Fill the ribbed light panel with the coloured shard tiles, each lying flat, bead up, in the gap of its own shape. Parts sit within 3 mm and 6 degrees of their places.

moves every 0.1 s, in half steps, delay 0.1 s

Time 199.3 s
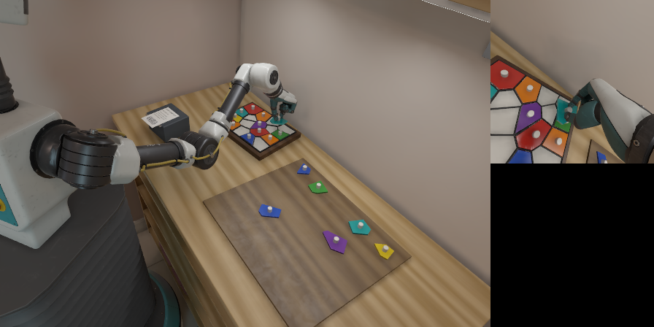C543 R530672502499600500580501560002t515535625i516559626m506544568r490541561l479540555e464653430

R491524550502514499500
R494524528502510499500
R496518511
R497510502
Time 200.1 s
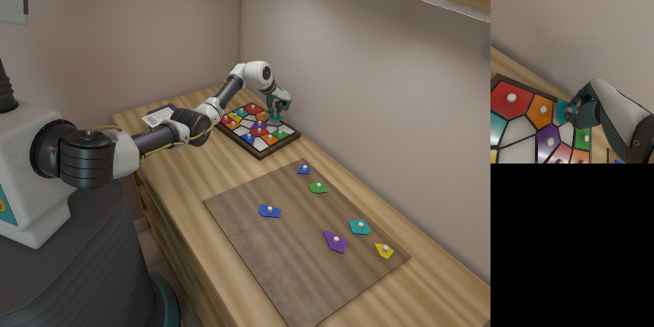C543 R529678514500600500586500552002t515535625i516559626m506544568r490541561l479540555e459643439

hold
hold
R496496495
hold
hold
R498494497
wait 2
R495506497
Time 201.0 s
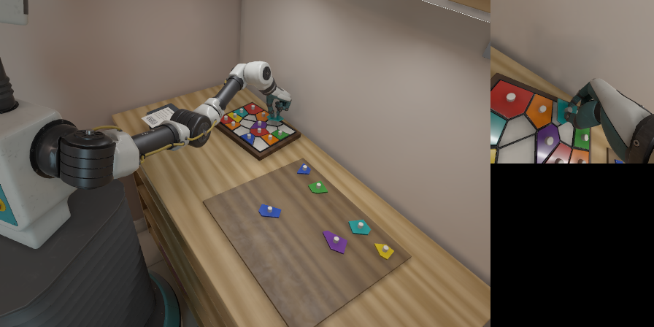C543 R529678514500600500586500552002t515535625i516559626m506544568r490541561l479540555e459644439

R495516497
R495522497500498500500
R498516497
R498510497t500505499i501494498
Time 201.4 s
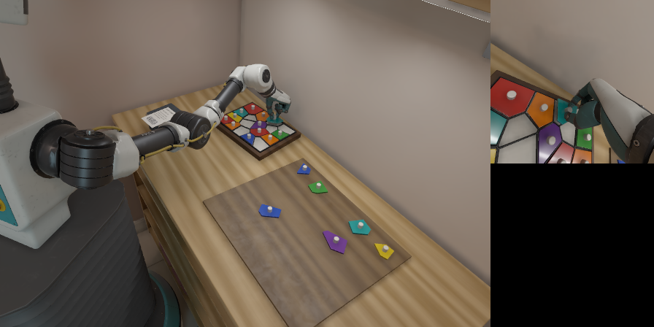C543 R529681514500600500586500552002t515535625i516559626m506544568r490541561l479540555e459645438

R498506497t500504499i501495498
R496502498t500501500i500498500
R496500498t500499500i500502500
Rt500497500i499503500
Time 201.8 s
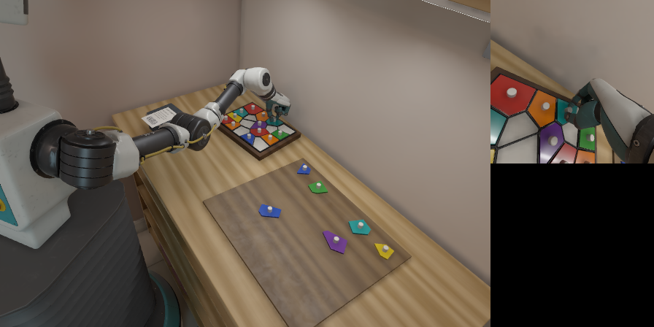C543 R529683514500600500585500552002t515534625i516559626m506544568r490541561l479540555e459646438

Rt500496500i499504500
hold
Rt500499500i500502500m500500502r500500502l500500501
Ri500500499r500499503l500500502
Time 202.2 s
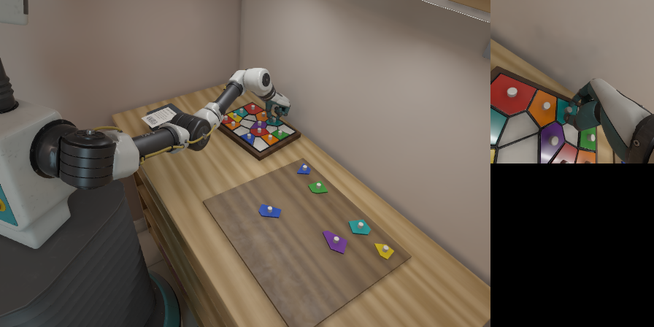C543 R529684514500600500585500552008t515530625i515563626m506544569r490541561l479540555e459646438

R498488497t500498499i500503499m500500502
R498472497i500503500m500500502r500500502l500500502
R503460485502506499500t500498500m500500502r500500502
R511460459502516499500m500500502
